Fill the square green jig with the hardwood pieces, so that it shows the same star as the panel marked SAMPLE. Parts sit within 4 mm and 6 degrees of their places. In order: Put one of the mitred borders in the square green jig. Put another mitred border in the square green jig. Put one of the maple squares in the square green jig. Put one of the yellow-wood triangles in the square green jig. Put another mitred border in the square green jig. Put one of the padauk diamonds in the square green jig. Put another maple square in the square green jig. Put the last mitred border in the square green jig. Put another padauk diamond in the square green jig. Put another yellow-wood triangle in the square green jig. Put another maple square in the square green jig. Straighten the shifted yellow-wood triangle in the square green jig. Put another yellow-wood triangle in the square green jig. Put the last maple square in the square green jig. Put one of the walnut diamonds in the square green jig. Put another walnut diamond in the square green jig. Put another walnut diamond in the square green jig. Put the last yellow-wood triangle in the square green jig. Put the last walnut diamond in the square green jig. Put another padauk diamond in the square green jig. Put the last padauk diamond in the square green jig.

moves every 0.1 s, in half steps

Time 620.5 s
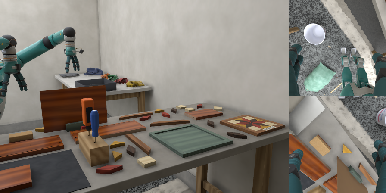C512 R335555537499600500510500600126t500425646i512574647m488574647e303510471 L378539635500600501490501401126t500575645i512426647m488426647e324494684

hold
R500490500e506512501 L498490499e507512504
R497474501499500497500e514522504 L496470500499500497500e515522507
R497462501e514518508 L496458502e515518502
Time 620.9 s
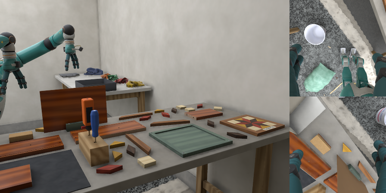C512 R335552537501600500509500600126t500425646i512574647m488574647e304512471 L377535635502600501490501401126t500575645i512426647m488426647e326497685

R497464501e510514511 L499464502e513514494
R502480501501500503500e510520514 L502484501501500503500e514518490
R503502499e513532510 L504508500500500504500e515530491
R503510499 L504516500e512524496
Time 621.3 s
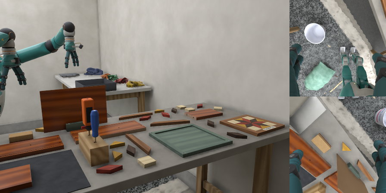C512 R335548537500600500510500600126t500425646i512574647m488574647e306517474 L378532635500600501490501401126t500575645i512426647m488426647e328501684

R502504501499500502500 Le507510497
L498492499
R498498499
R502498504
